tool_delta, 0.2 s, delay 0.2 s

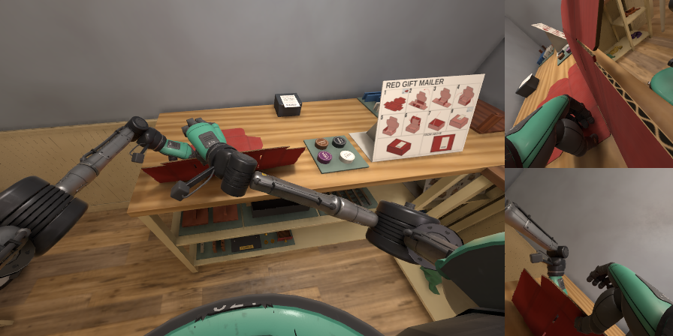R -152 336 376, -36 76 54, -43 -65 62, 68, tips 14 5 124, 21 88 126, 4 88 125, -12 89 122, -27 91 109. L -244 529 460, 1 100 1, -98 1 -18, 19, tips 15 -30 124, 21 -63 126, 4 -63 125, -13 -64 121, -28 -66 109. Base. Head -9 47. Camera 547, 0 75 67, 100 0 0

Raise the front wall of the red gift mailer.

R529414506500500500499t501501500i500501500m500500500r500500500l500500500 L501503513499500500501t501500501i500498501m500500500r500500500l500500500 B500500500
